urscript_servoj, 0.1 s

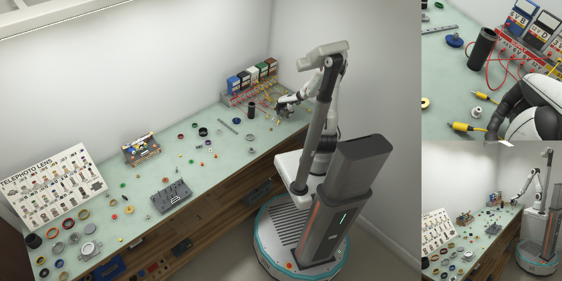R joints 20 22 124 58 43 -122, 544 -26 843, -7 11 -99, 82 57 1, 0, tips 25 56 154, 27 73 156, 10 64 89, -14 60 80, -31 59 72. Torso joints 515. Base. Camera -741 688 2110, 69 -11 -72, -23 -97 -7
servoj([0.3521, 0.3833, 2.1699, 1.0056, 0.7448, -2.1297])
rq_move(255)
set_thumb([0.025, 0.056, 0.154])
set_index([0.027, 0.073, 0.156])
set_middle([0.010, 0.064, 0.089])
set_ring([-0.014, 0.060, 0.080])
set_little([-0.031, 0.059, 0.072])
set_torso([0.515])
set_base([0.000, 0.000, 0.0000])

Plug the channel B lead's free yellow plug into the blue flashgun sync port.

servoj([0.3875, 0.2973, 2.2329, 0.9744, 0.7685, -2.1420])
rq_move(254)
set_thumb([0.025, 0.061, 0.152])
set_index([0.028, 0.068, 0.153])
set_middle([0.010, 0.065, 0.089])
set_ring([-0.015, 0.062, 0.079])
set_base([0.000, 0.000, 0.0002])
